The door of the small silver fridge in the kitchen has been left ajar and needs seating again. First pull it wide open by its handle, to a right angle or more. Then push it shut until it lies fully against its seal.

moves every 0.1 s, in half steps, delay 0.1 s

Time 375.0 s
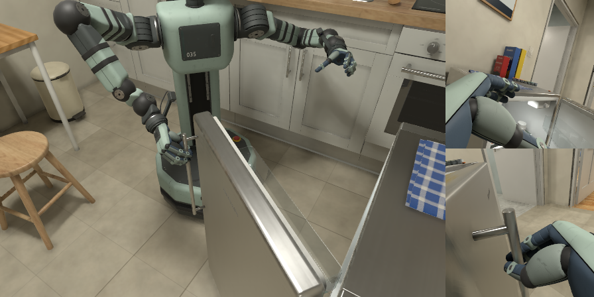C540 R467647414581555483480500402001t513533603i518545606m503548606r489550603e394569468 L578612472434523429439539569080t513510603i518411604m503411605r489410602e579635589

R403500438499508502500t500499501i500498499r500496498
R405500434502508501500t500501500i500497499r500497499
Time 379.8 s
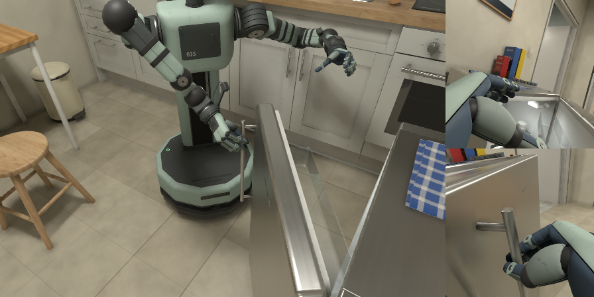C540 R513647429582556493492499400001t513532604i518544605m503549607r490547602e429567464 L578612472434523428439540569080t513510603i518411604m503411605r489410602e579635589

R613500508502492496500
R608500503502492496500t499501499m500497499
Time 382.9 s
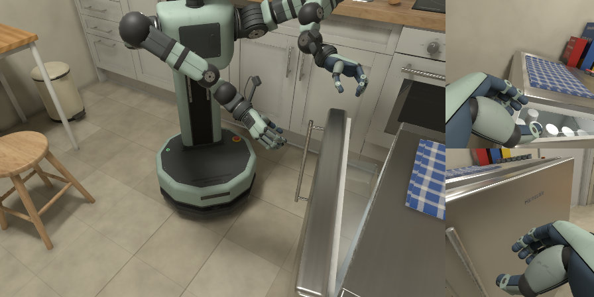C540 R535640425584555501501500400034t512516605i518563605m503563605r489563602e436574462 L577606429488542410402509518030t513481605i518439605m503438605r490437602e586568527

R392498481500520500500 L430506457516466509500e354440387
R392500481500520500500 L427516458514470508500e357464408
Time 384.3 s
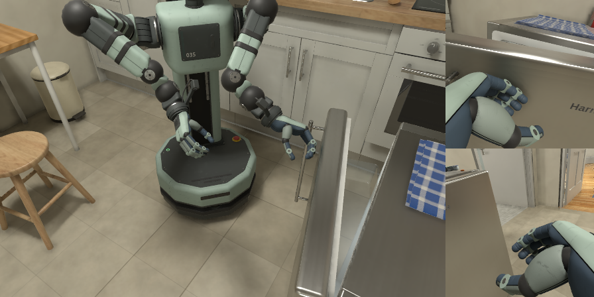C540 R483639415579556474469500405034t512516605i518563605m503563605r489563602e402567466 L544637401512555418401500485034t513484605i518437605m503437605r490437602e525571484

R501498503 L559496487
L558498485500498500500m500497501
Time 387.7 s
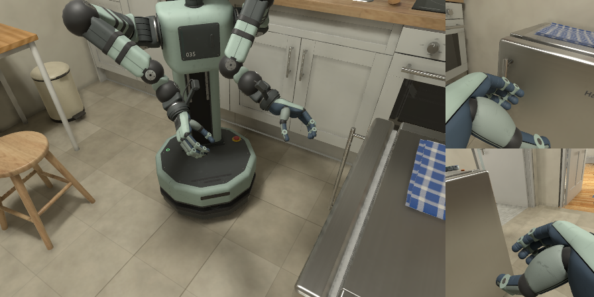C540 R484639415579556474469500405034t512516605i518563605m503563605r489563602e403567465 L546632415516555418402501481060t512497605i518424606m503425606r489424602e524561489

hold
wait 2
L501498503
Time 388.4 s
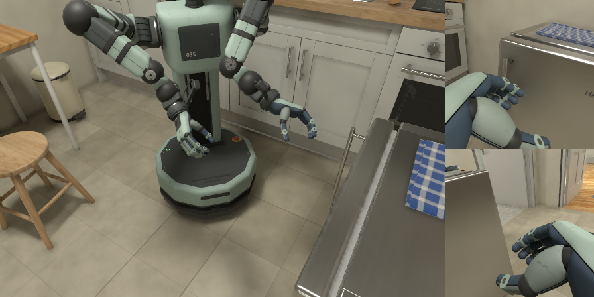C540 R484639415579556474469500405034t512516605i518563605m503563605r489563602e403567465 L546632415516555418402500481060t512497605i518424606m503425606r489424602e524561489

hold
hold
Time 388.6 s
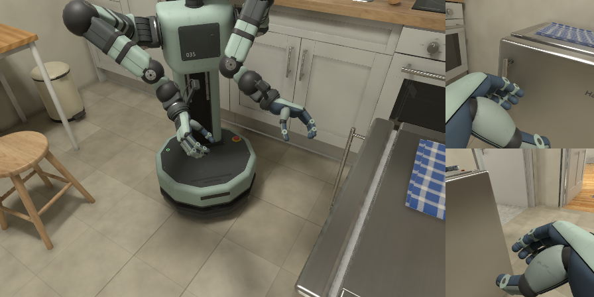C540 R484639415579556474469500405034t512516605i518563605m503563605r489563602e403567465 L546632415516555418402500481060t512497605i518424606m503425606r489424602e524561489

hold
hold
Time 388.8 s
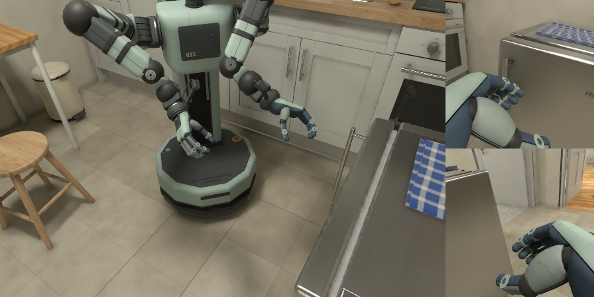C540 R484639415579556474469500405034t512516605i518563605m503563605r489563602e403567465 L546632415516555418402500481060t512497605i518424606m503425606r489424602e524561489

hold
hold
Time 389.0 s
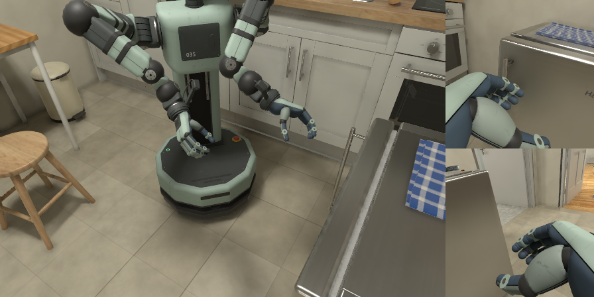C540 R484639415579556474469500405034t512516605i518563605m503563605r489563602e403567465 L546632415516555418402500481060t512497605i518424606m503425606r489424602e524561489

hold
hold
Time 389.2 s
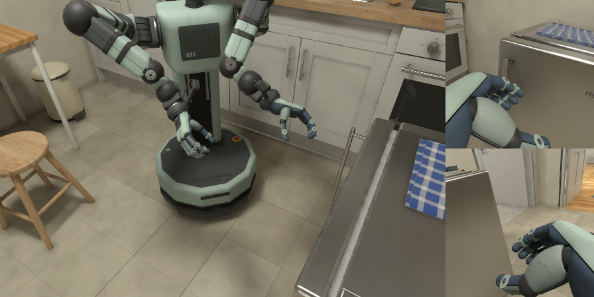C540 R484639415579556474469500405034t512516605i518563605m503563605r489563602e403567465 L546632415516555418402500481060t512497605i518424606m503425606r489424602e524561489

done
